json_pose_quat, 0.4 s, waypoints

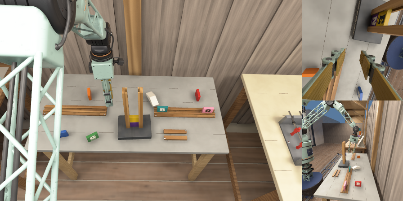R 837 -40 157, -20 -2 -98, -98 -10 20, 44. Base. Camera 232 -202 1017, 57 -4 -82, -2 -100 4
{"arm": {"position": [0.837, -0.040, 0.157], "rotation": [0.074, 0.737, -0.668, -0.067], "gripper": 0.044}, "base": [0.000, 0.000, 0.000]}

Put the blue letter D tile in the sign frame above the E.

{"arm": {"position": [0.775, 0.112, 0.136], "rotation": [-0.002, 0.767, -0.641, 0.001]}}
